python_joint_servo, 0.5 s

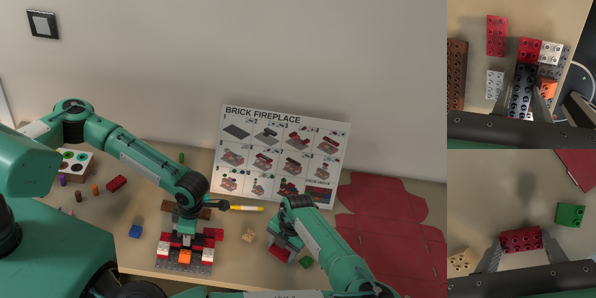R joints 101 68 -121 102 -91 68 -129, 540 -442 18, 1 0 -100, -30 -95 0, 62. L joints 86 -6 -97 92 85 -83 25, 434 -182 63, 1 -1 -100, -96 -29 0, 30. Torso joints 564. Base. Camera -157 -418 1012, 70 20 -68, 37 -92 11
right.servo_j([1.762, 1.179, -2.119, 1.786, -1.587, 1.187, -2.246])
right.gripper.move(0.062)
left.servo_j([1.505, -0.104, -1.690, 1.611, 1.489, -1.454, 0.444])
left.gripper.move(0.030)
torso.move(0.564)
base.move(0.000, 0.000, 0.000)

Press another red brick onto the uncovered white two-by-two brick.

right.servo_j([1.842, 1.212, -2.063, 1.866, -1.557, 1.309, -2.105])
right.gripper.move(0.052)
left.servo_j([1.525, -0.094, -1.664, 1.623, 1.511, -1.478, 0.437])
left.gripper.move(0.045)
